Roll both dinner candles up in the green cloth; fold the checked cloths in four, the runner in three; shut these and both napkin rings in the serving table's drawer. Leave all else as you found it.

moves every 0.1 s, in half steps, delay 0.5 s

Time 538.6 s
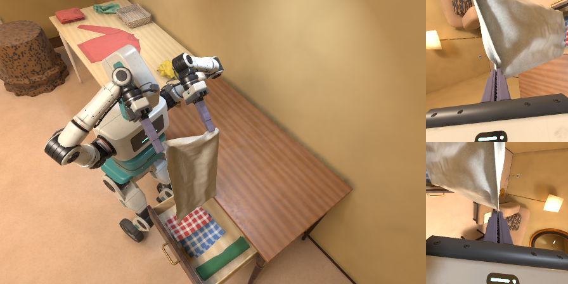C550 R459689399544565438538424447002e382683396 L502696429540565435462576552002e504695527

R484534519516500511500 L483536520516498511500
R483534520516500511500 L484536522516500511500
R483534520513500510500 L484536522514500509500
R484534522513500510500 L482536523514500509500
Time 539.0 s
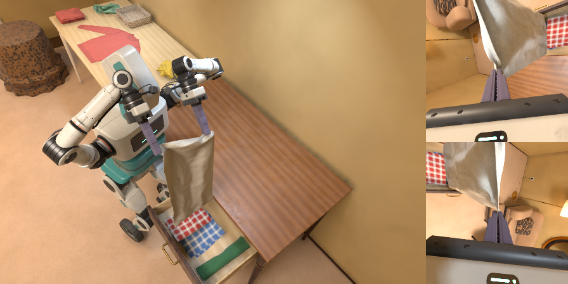C550 R456695402539574446544433440002e381683396 L498704433535574443456567560002e504696526

R484534525513500510500e496504495 L481536524514500509500e500498510
R481534524514500509500 L481534524513500510500e496492518
R479534526513500508500 L481532524512500509500e501498514
R482532523512500509500 L482532523512500509500
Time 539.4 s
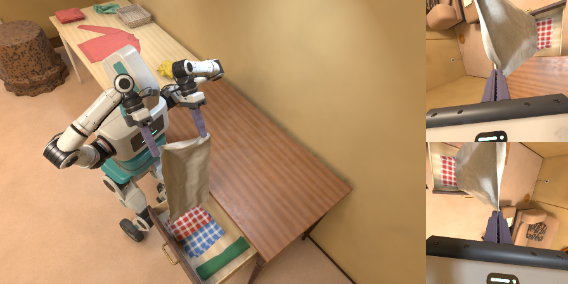C550 R453703406534583455550444434002e381685393 L495712437529583452450556566002e505697525

R484530522512500509500 L486532521512500509500
R486528521512500509500 L487528520512500509500
R486526518512500509500 L487524520512500509500
R489524516510500507500 L489522516510500507500
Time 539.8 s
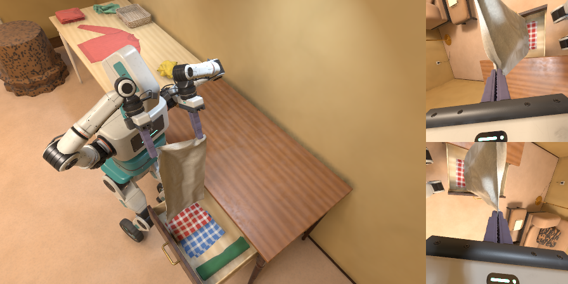C550 R449710411527589463553454429002e381686392 L491720442523589461447546571002e505697527

R491520514506500505500 L490520513509500506500
R490518513506500505500 L490520513506500505500
R491518512506500505500 L490518513505500504500
R493516510506500505500 L493516510505500504500
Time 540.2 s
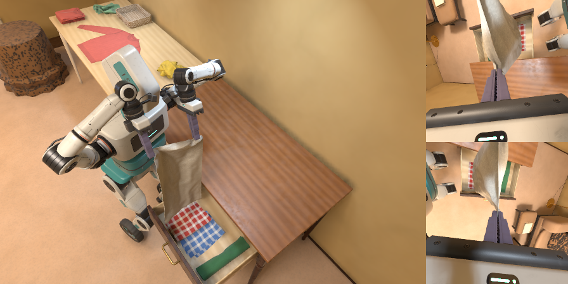C550 R445717416522593471556464425002e381688390 L487726447517593468444536575002e506698527

R492514509505500504500 L494514509506500505500
R493512508505500504500 L494514509506500505500
R495510506505500504500 L495510506505500504500
R498506504 L498506504
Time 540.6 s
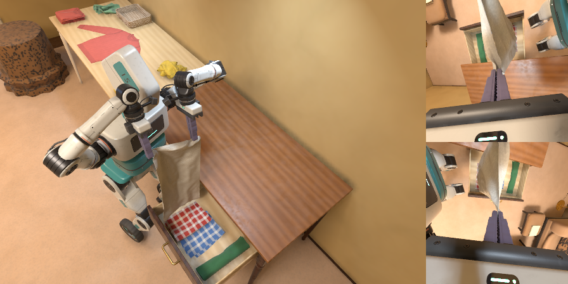C550 R443722419517596477557471423002e381689388 L485731450513596474443529577002e508699527

hold
hold
R500500500
hold
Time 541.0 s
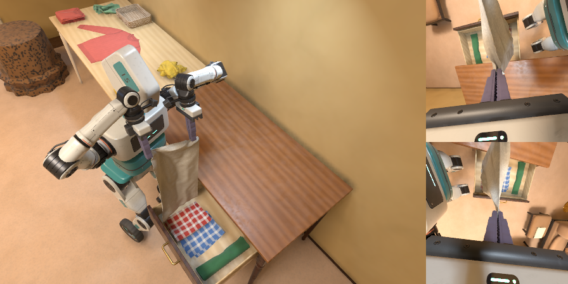C550 R441725421514597481558476422002e382690387 L483734452510597478442524578002e509701527

hold
hold
hold
hold
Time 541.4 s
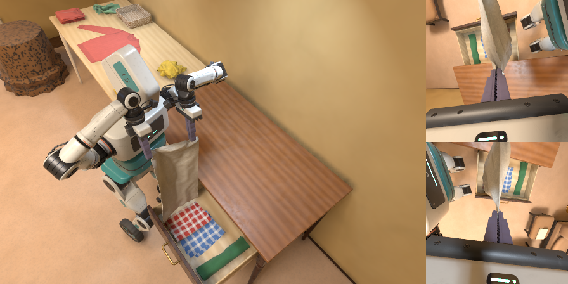C550 R441726421513597482558477422002e382690387 L483735452509597479442522578002e509701527

hold
hold
hold
hold
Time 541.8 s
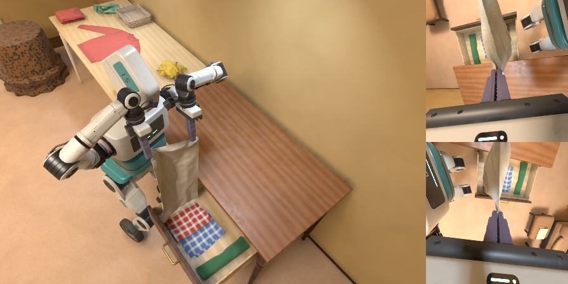C550 R441726421513597482558477422002e382690387 L483735452509597479442523578002e509701527

hold
hold
hold
hold
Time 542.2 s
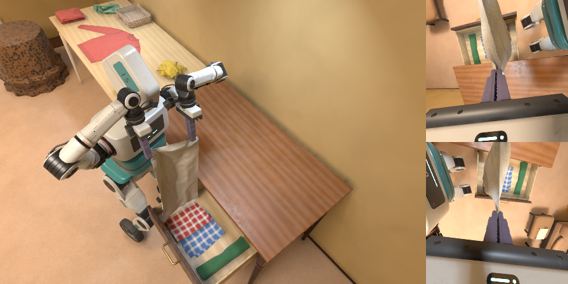C550 R441726421513597482558477422002e382690387 L483735452509597479442523578002e509701527

hold
R500508500 L502506499
R502516499 L502512499
R502520496 L502514496
R504518495 L504512495
R505518494502498499500 L504512495
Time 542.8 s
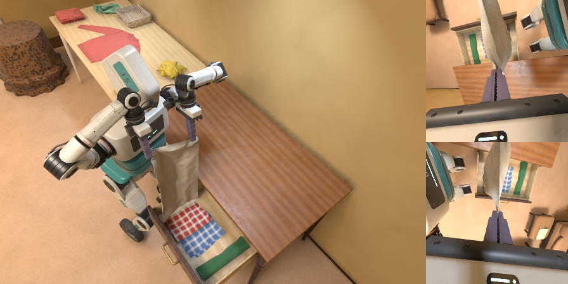C550 R441726421513597482558477422002e382690387 L483735452509597479442523578002e509701527

R505516494 L505514494
R507514490500500500500 L507514490
R510514487 L510512487
R514512482499500498500e499504496 L514512482499500498500
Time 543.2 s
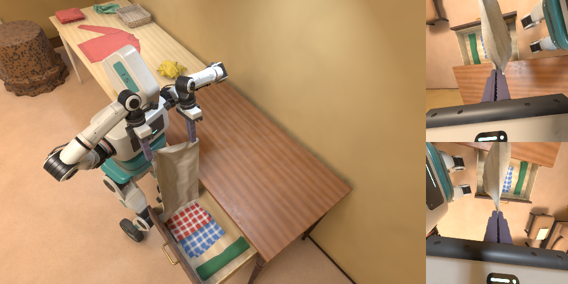C550 R441729421513597482558477422002e382691386 L483737452509597479442523578002e509702527

R518512477e498506494 L518512477
R518512474499500498500 L518512474
R518514474 L518514474499500498500
R519514476499500498500 L518516477
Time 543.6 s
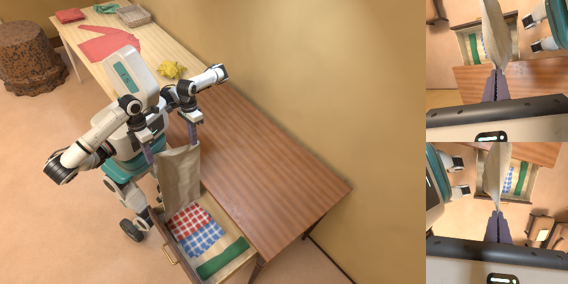C550 R443733419514597482559477422002e382694383 L485740450509597479442522578002e511704526

R519514478 L518516477497500500500
R518516477497500500500 L518516477497500500500e501504494
R518518477497500500500 L519518476
R518520474 L519520476499500498500
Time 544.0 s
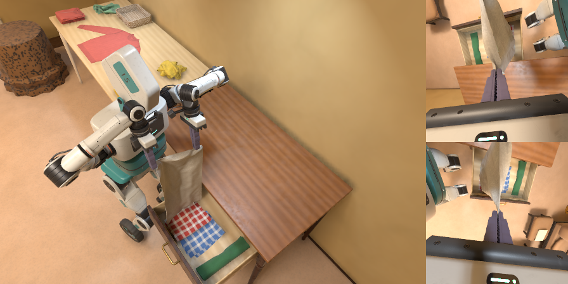C550 R446735415514597481559476422002e382695382 L488742446510597478442523578002e511705523

R520522473499500498500 L518522474
R520524473 L520524473499500498500
R520526473499500498500 L521526472
R521530472 L523530470
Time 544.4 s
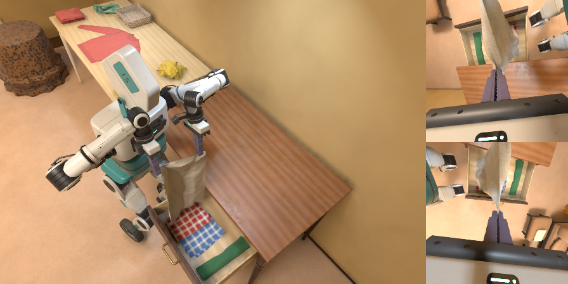C550 R450739409515597480558475423002e383697380 L492746441511597477442525578002e512706521

R523532470499500498500e503512490 L523532470499500498500
R525534469 L523534470
R525536469 L523536470
R523540468 L523540468
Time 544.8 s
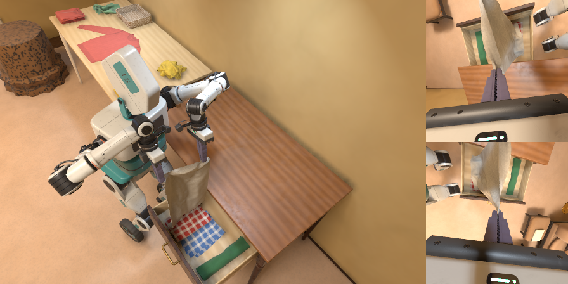C550 R455744403515597480558474423002e385701377 L497752434511597477442526577002e513710517

R525542466 L525542466
R525544466499500498500 L525544466497500500500
R527546465 L527546465
R527548465 L528548464
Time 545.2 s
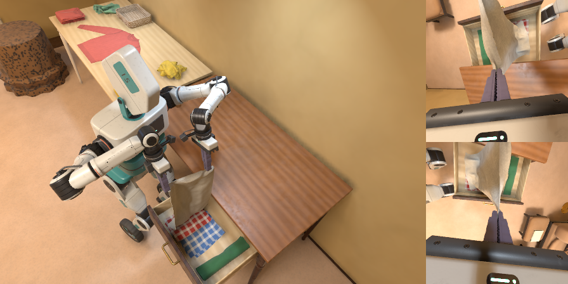C550 R459750397516596479558473423002e386704375 L501758429512596476442526577002e513712514

R528550464 L527550462
R529552461499500498500 L528554464
R527550465e511518494 L527552465499500498500
R516532478 L516532478
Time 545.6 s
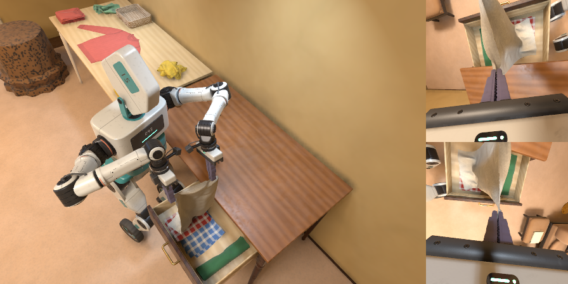C550 R465760390516596479558473423002e388709372 L506767421512596476442527577002e514717510

L505510494
hold
hold
hold
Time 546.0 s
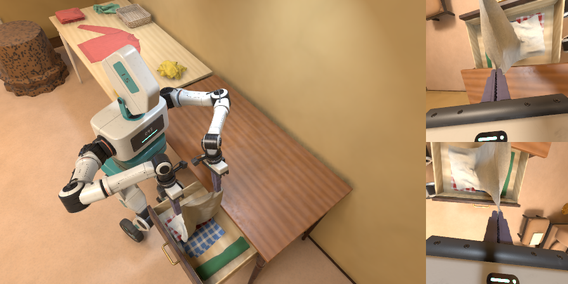C550 R471771382517596478558473423002e390714369 L512778413512596475442527577002e514724504

hold
hold
R500500500
hold
